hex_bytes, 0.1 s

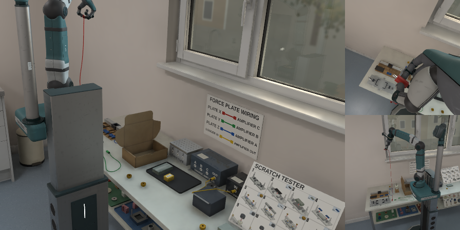R -493 208 1991, -51 85 13, 76 38 53, 3, tips 18 34 106, 19 58 107, 7 45 63. Base. Camera 1012, 2 36 93, 100 -6 0

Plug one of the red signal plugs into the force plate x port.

800800800800800800FFF8008008008008008008008008007CF800801
